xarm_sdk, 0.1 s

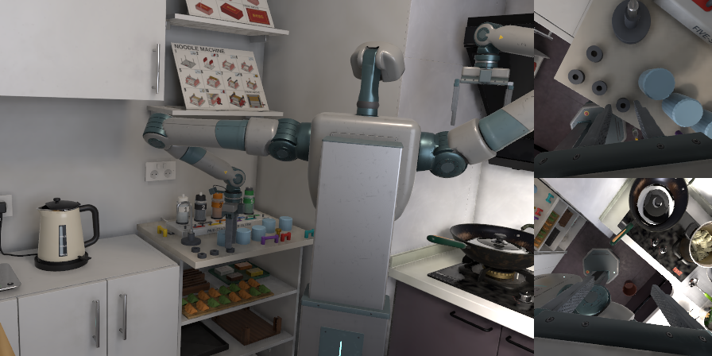R 175 -329 569, 0 0 -100, -13 -99 0, 128. L 297 469 36, 0 0 -100, 100 4 0, 50. Base. Camera -1409 -33 651, 96 21 -19, 23 -97 6
right.set_servo_cartesian([175.2, -329.3, 568.7, 179.9, 0.2, -7.5])
right.set_gripper_position(850)
left.set_servo_cartesian([296.6, 469.2, 36.4, -180.0, -0.1, 92.2])
left.set_gripper_position(332)
base.move(0.0, 0.0, 0.0)

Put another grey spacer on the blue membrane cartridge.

right.set_servo_cartesian([175.4, -329.1, 568.7, 179.8, 0.2, -7.5])
left.set_servo_cartesian([296.6, 468.3, 17.2, -179.9, 0.0, 92.2])
